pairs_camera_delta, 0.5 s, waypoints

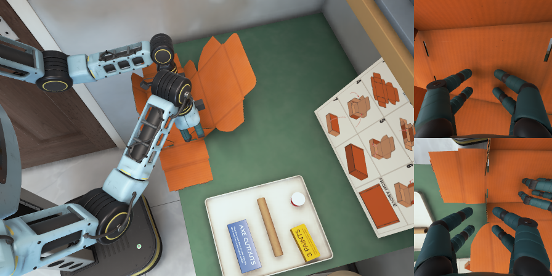R -40 -32 868, 16 34 92, -27 -89 38, 32, tips 18 -24 131, 19 24 131, -19 24 131, -19 -23 131. L -104 -109 1029, 10 63 77, -22 -74 64, 36, tips 19 26 130, 19 -26 131, -19 -26 131, -19 26 131. Base. Camera 901, -4 -43 -90

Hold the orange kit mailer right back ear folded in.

R: position x=+7 y=-13 z=+1 rotation rx=-1.3 ry=-0.8 rz=+0.9 grip=+2 thumb thumb_x=+0 thumb_y=-1 thumb_z=+0 index index_x=+0 index_y=+1 index_z=+0 middle middle_x=+0 middle_y=+1 middle_z=+0 ring ring_x=+0 ring_y=-1 ring_z=+0 | L: position x=-1 y=+3 z=+5 rotation rx=-0.7 ry=-0.1 rz=+0.1 grip=+5 thumb thumb_x=+1 thumb_y=+5 thumb_z=+2 index index_x=+0 index_y=-1 index_z=+1 middle middle_x=+0 middle_y=+0 middle_z=+0 ring ring_x=+0 ring_y=+2 ring_z=+1 | base forward=+0 left=+0 turn_left=+0.0
